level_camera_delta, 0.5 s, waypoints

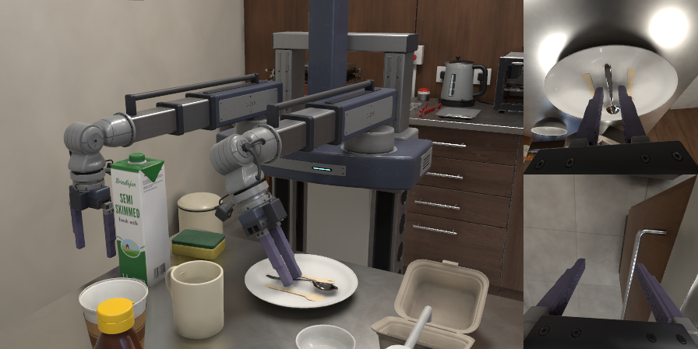R -361 488 1081, 0 100 0, 87 0 -49, 80. L 48 456 884, 44 87 -25, 49 0 87, 23. Camera 1379, 0 29 96, 100 1 0

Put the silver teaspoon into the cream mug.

R500500500 L500500500500500500477
